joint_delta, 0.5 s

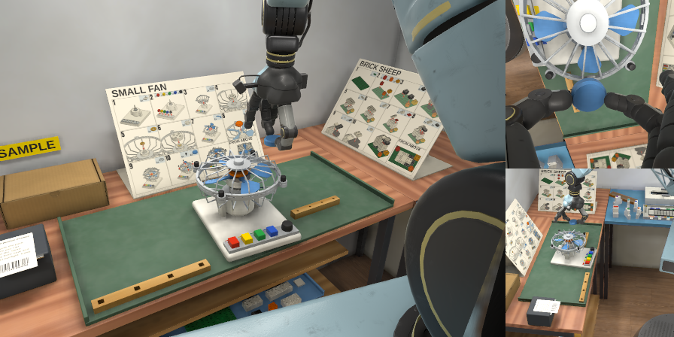R joints -2 35 -12 105 12 37 -18, 729 -85 205, 8 0 -100, 100 1 8, 40, tips 0 -34 158, 30 100 174, 0 29 161, -30 100 174. Torso joints 570. Camera -49 235 566, 84 -29 -46, -32 -95 1

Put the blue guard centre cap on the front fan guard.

R418507489515515481557486t500503499i500500500m500494498r500500500
